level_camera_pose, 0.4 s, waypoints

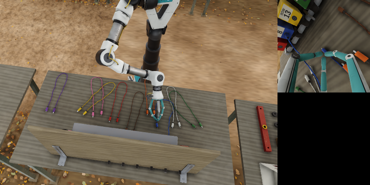R 204 1381 648, 6 70 -71, -6 71 70, 8, tips 0 -11 199, 9 5 199, -9 5 199. Base. Camera 1426, 5 85 53, 100 -5 0
R551845412506570429494571570008t500500500i500500500m500500500 B500500500

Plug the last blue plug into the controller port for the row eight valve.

R551853409506570429493571570012t500499500i502501501m498501501
